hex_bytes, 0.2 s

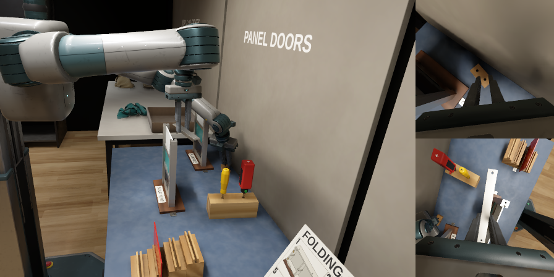R -69 360 1036, 3 100 -4, -89 1 -46, 23. L 143 620 1310, 21 91 36, 87 0 -50, 22. Base. Camera 676, 3 35 93, 100 -8 0

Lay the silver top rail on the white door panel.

6AD90A7737F7836951FFF8027FC801800800800D32800800800
